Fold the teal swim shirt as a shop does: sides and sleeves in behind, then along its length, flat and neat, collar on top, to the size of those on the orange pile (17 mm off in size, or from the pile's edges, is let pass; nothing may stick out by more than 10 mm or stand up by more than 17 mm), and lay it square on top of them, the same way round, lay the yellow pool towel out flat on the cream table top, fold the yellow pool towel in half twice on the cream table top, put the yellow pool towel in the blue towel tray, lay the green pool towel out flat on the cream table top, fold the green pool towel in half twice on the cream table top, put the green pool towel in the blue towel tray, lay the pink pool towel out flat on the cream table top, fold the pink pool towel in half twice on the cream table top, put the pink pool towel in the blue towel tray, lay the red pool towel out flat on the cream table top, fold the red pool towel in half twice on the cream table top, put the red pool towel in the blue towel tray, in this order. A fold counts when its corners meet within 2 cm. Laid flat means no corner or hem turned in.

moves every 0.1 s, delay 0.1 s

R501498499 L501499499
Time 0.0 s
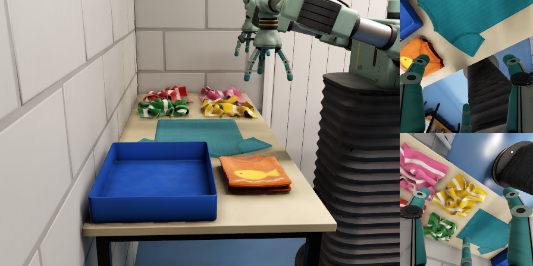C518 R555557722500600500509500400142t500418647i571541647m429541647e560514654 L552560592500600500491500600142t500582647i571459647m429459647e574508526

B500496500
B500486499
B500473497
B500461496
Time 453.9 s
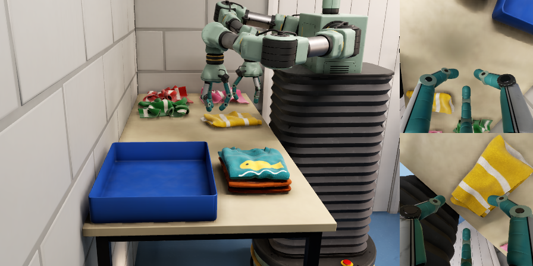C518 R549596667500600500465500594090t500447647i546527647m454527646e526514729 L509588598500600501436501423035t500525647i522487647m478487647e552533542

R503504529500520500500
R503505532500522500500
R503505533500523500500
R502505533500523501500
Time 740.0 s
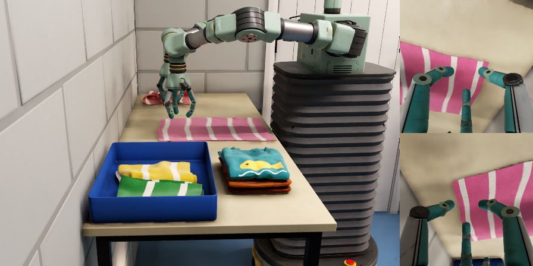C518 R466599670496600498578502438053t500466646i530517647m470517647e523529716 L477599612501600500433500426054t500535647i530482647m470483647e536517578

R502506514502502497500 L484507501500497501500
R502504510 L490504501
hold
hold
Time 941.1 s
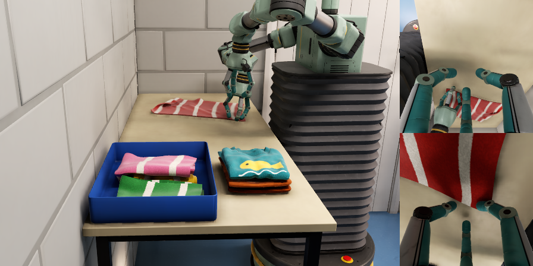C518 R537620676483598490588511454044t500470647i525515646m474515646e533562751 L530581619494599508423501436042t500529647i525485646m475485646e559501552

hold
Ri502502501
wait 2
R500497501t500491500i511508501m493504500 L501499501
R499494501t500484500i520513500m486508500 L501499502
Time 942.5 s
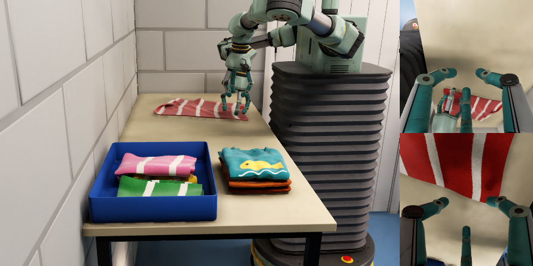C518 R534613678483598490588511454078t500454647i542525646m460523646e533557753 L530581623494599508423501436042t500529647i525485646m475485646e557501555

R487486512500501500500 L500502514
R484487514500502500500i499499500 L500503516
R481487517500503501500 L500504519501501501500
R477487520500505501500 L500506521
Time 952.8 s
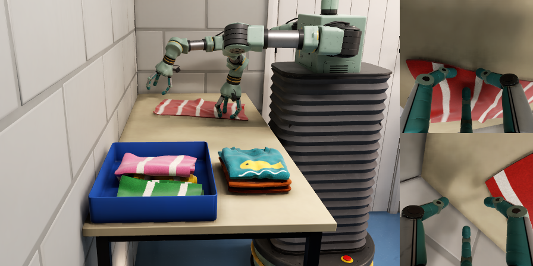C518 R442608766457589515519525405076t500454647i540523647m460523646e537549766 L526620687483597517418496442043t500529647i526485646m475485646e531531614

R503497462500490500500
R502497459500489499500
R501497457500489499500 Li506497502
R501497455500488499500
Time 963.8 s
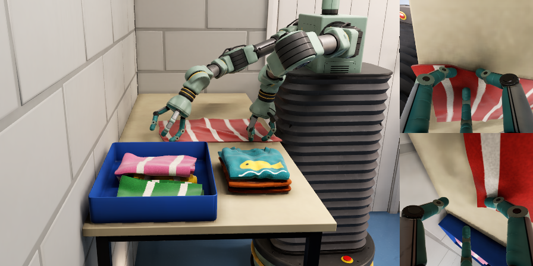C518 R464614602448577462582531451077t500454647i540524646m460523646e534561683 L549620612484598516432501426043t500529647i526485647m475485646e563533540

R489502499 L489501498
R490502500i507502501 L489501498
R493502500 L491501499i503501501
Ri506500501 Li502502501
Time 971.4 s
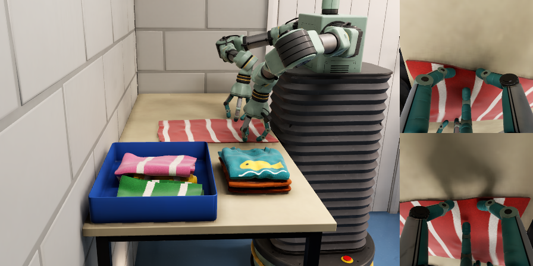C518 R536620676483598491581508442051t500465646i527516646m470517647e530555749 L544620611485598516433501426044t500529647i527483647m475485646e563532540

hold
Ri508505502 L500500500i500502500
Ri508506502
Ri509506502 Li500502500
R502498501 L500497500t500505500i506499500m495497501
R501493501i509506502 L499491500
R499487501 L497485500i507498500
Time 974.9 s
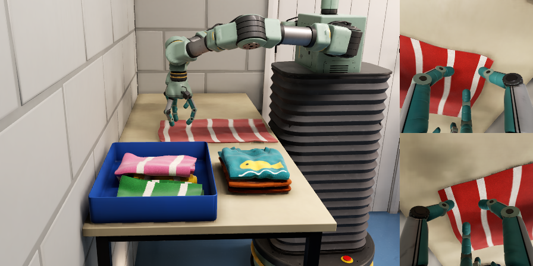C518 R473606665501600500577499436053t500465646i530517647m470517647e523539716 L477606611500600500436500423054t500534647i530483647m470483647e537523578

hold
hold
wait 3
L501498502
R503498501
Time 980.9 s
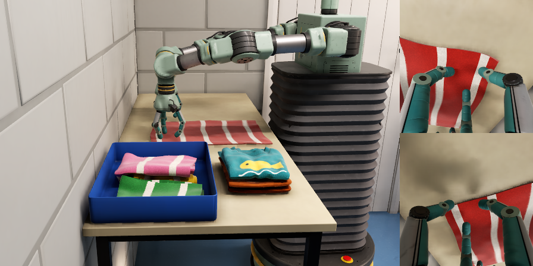C518 R463616667500600501576500435053t500465646i530517647m470517647e525545699 L468616607500600500436500423053t500534647i530483646m470483647e533536589

hold
R510496501
R516493500
R523489499 L503499501
R529488498499500500500 L503500501
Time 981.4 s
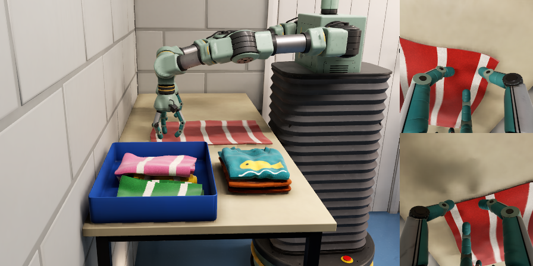C518 R464615667500600501576500435053t500465646i530517647m470517647e524545703 L468616607500600500436500423053t500534647i530483646m470483647e533535589

R534488496
R538489495 L503501500
R542490493 L503501500
R545492493 L503502500
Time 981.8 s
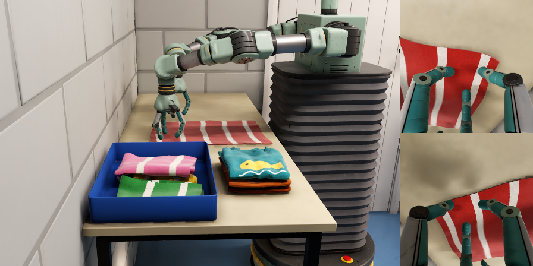C518 R473612665500600500576500435053t500465646i530517647m470517647e523542716 L468616607500600500436500423053t500534647i530483646m470483647e533536589

R549493492
R551494492 L503502500
R552494491 L503501501
R553495491 L503502501
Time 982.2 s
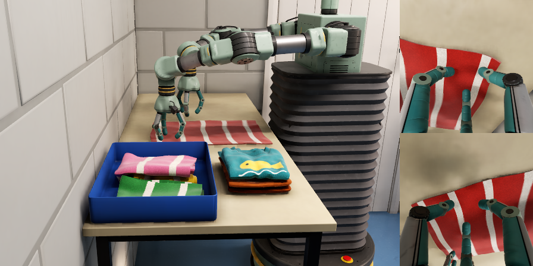C518 R488610663500600500576500435053t500465646i530517647m470517647e523541724 L468617607500600500436500423053t500534647i530483646m470483647e533536589

R553497491
R553500491 L502502500
R552503491 L502501500
R551506491 L502502500
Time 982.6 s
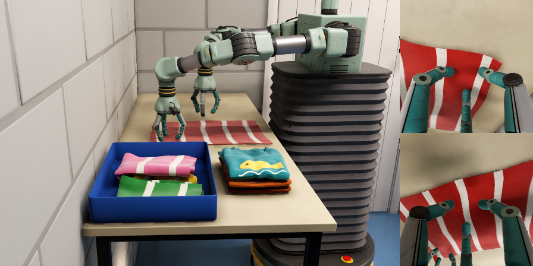C518 R504609659500600500576500435053t500465646i530517647m470517647e523542727 L468618607500600500436500423053t500534647i530483646m470483647e533537589

R548509492 L502501501
R543511493 L502501501
R535513495
R528515496 L503501500
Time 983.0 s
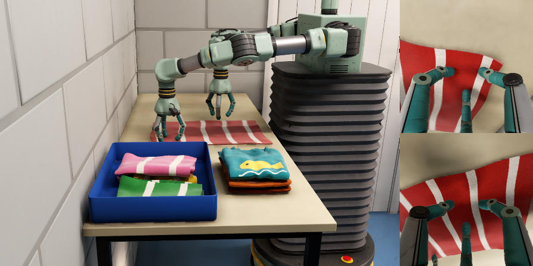C518 R519612657500600500576500435053t500465646i530517647m470517647e524546726 L468619607500600500436500423053t500534647i530483646m470483647e533538589

R520516497
R515517498
R509512499
R505507500 L502499501
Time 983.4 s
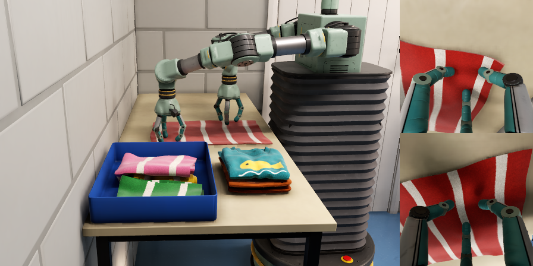C518 R527617655500600500576500435053t500465646i530517647m470517647e524550725 L468620607500600500436500423053t500534647i530483646m470483647e533538589

hold
hold
hold
hold
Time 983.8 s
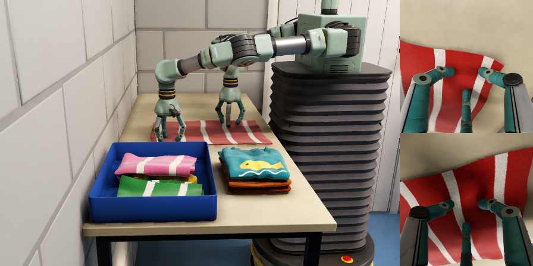C518 R528619655500600500576500435053t500465646i530517647m470517647e524552725 L468620607500600500436500423053t500534647i530483646m470483647e533538589

hold
hold
R500499500
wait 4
R501501500
R501504500
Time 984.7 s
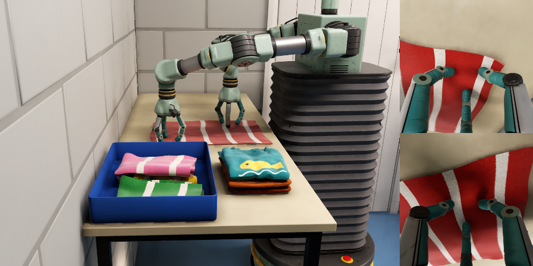C518 R527620655500600500576500435053t500465646i530517647m470517647e524552725 L468620607500600500436500423053t500534647i530483646m470483647e533538589

R501506501
R501505501
R501503501
R501503501
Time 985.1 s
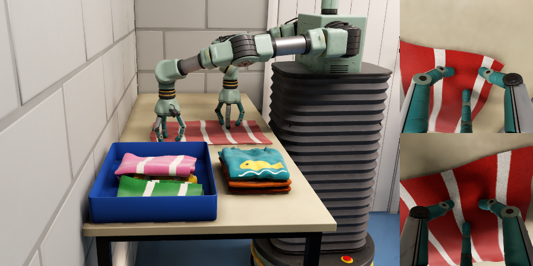C518 R527621655500600500576500435053t500465646i530517647m470517647e525553724 L468620607500600500436500423053t500534647i530483646m470483647e533538589

R503502502i499500500
R504501504
R507501506
R510501509
R512501511m501500500
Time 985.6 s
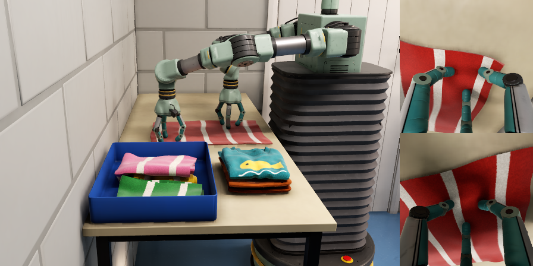C518 R528621655500600500576500435053t500465646i529517646m470517647e525553725 L468620607500600500436500423053t500534647i530483646m470483647e533539589

R514501512i502501500
R514501512
R514501511i503501500
R512501510t500501501
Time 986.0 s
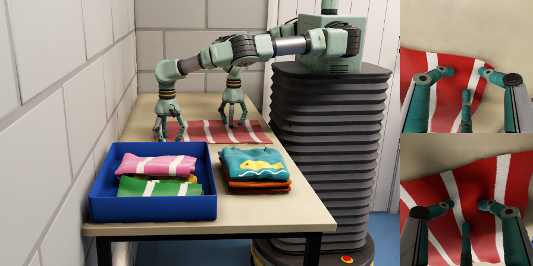C518 R531621658500600499576500435053t500465646i528517646m470517647e525553728 L468620607500600500436500423053t500534647i530483646m470483647e533538589

R510501509i503501501
hold
Rm502500500
hold
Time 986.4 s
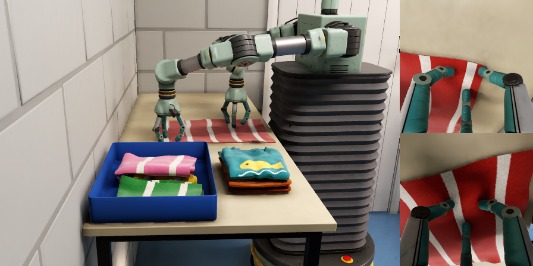C518 R534621661500600499576500435053t500466647i530518646m470517647e525554730 L468620607500600500436500423053t500534647i530483646m470483647e533538589

Rt500499500
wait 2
R501495502t500499500i502500501
R499489502m500501500
R496484501
R492481500i499499500
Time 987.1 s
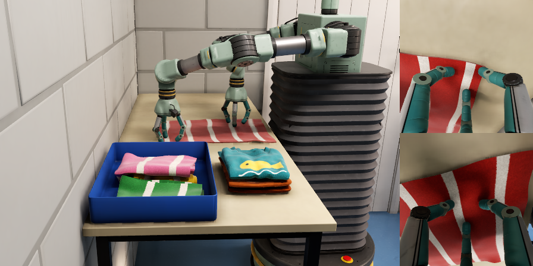C518 R534620661500600500576500435054t500466647i531518647m471517647e525553730 L468620607500600500436500423053t500534647i530483646m470483647e533539589

R488482499500499500500m499500500
R484485500
R478488501i499500499
R473489503
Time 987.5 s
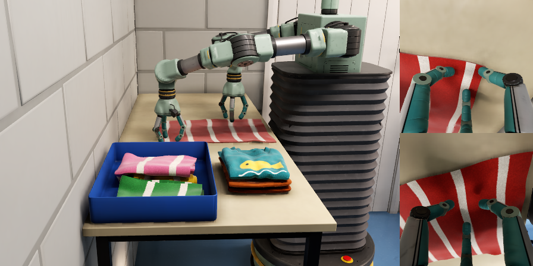C518 R531615661500600500577500436054t500465647i531517647m470518647e525549730 L468620607500600500436500423053t500534647i530483646m470483647e533538589

R466490504
R462490505
R456491506
R453492506
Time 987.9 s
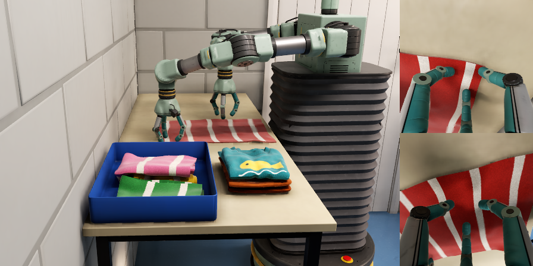C518 R521612662501600500577500436053t500465647i530517646m470518647e524545732 L468620607500600500436500423053t500534647i530483646m470483647e533538589

R450494507
R450495506
R450496506
R452497505
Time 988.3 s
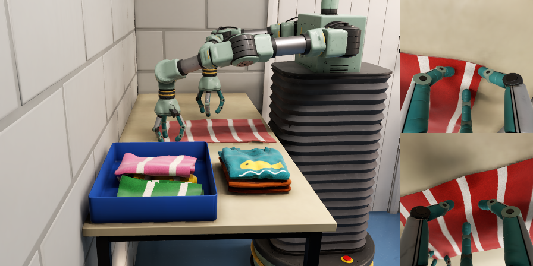C518 R505610664501600500577499436053t500465647i530517646m470518647e524542731 L468620607500600500436500423053t500534647i530483646m470483647e533538589

R453500504
R453502503
R454504503
R455505502
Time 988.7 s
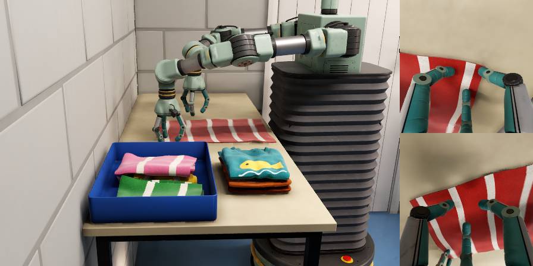C518 R489610665501600500577499436053t500465647i530517646m470518647e523541727 L468620607500600500436500423053t500534647i530483646m470483647e533538589

R459506502
R462507502
R467508502
R472509501
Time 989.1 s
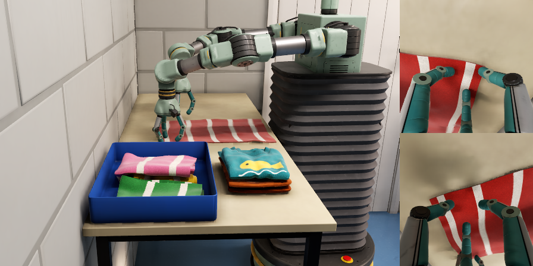C518 R475613666501600500577499436053t500465647i530517646m470518647e523542717 L468620607500600500436500423053t500534647i530483646m470483647e533538589

R477511501
R482512501
R486514501
R491514501
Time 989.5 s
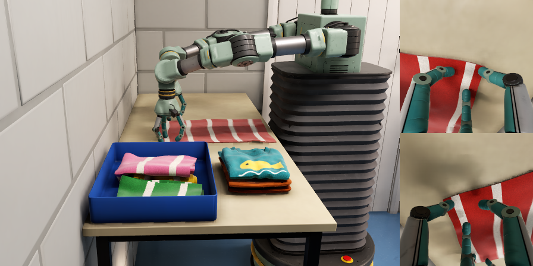C518 R466616666501600500577499436053t500465647i530517646m470518647e524545706 L468620607500600500436500423053t500534647i530483646m470483647e533538589

R496510501
hold
hold
hold
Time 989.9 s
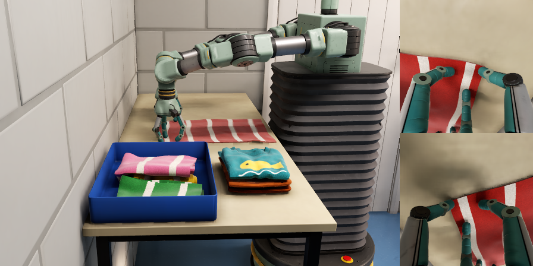C518 R463621666501600500577499436053t500465647i530517646m470518647e527548694 L468620607500600500436500423053t500534647i530483646m470483647e533538589

hold
hold
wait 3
R505500502m500499500 L502500500
R505501502t500500499 L502502500
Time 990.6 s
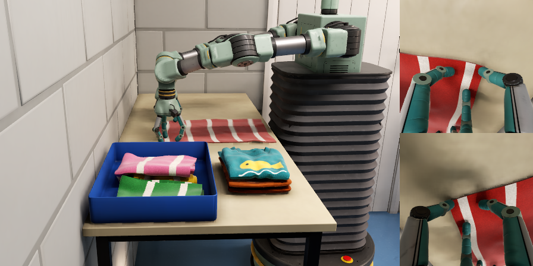C518 R463621666500600500577500436053t500465647i530517646m470518647e527548693 L468620607500600500436500423053t500534647i530483646m470483647e533538589

R506502502 L503503501
R506503502 L503503501
L503504501
R505502503 Li500499501
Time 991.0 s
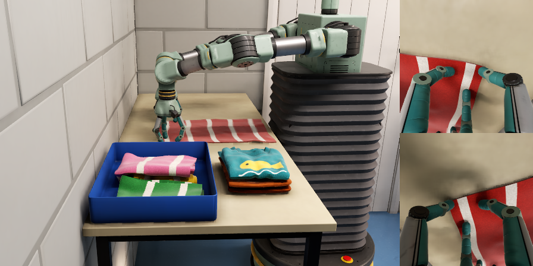C518 R463621666500600500577500436053t500465646i530517646m470517646e528549691 L468621607500600500436500423053t500534647i530484646m470483647e533539590

Rt500502500i496498500m504498500
Rt500507499i491495498m510495498
Rt500511497i486492495m515492495 Li500498501
Rt500509498i489494497m512493496 Lm501500500
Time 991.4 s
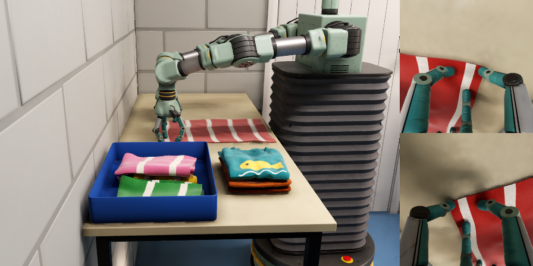C518 R463621666500600500577500436045t500469646i526515645m474515646e528549691 L468621607500600500436500423053t500534647i530484646m470483646e533539590

Rt500504499i495497499m507496498
Rt500500501i500501502m501499501
Rt500499502i502502502m500500502
Rt500498502i503502502m499500502 Li500497501
R505499502t500506499i493496498m509495497 L503502501t500495500i495501500m504502500
R505498502t500519492i478487488m523486487 L503500502i495502500
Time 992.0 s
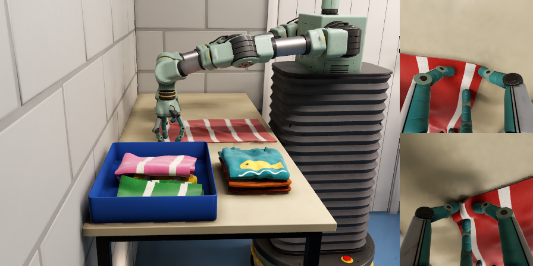C518 R463621666500600500577500436031t500475645i519511644m481512645e528549691 L468621607500600500436500423053t500534647i530483647m470483646e533539590

R505499502t500529483i466481474m535480473 L504500503t500495500
R505499502501501500500t500526484i470483475m532480473 L504501503t500495500i496502500m504502500
R506500502t500522487i474486479m528484477 L504502502t500495500i496502500m505503500
R506501501t500521488i475486480m527484478 L504502502t500495500i496502500
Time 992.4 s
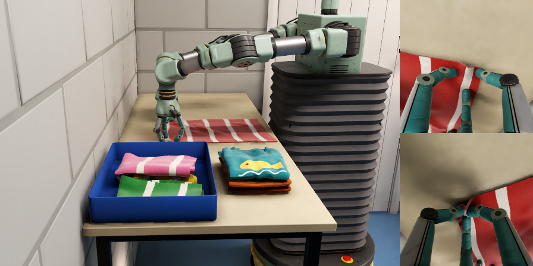C518 R463622665500600500577500436006t500487641i508504639m491505640e528549692 L468621608500600500436500423044t500528647i525486646m471483647e533539590

R507501501 L505502502t500495500i496502500
R507502500t500522487i474486479m528484477 L505502502t500495500i496502500m506503499
R507502500t500523486i473486478m528484476 L505502503t500495500i496502500
R507502500 L504502503499500500500t500495500i496502500
